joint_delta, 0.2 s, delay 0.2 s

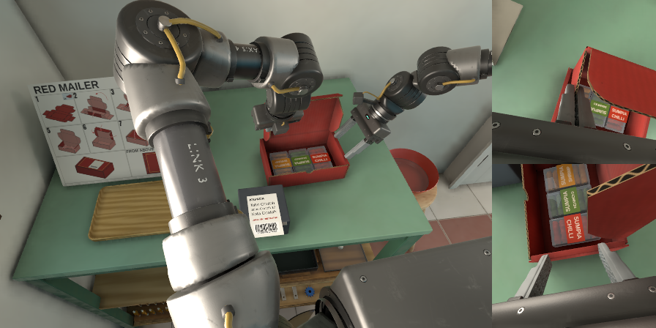R joints 100 29 -120 94 -31 18 -108, 566 -97 74, 2 56 -83, 100 0 2, 70. L joints 114 14 -115 106 -67 -11 4, 595 119 166, 48 3 -88, 7 -100 0, 2. Torso joints 681. Base. Camera 59 261 706, 62 -8 -78, -18 -98 -4

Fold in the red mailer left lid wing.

R492493495488496508499499 L482654502512656545020501 B500500500
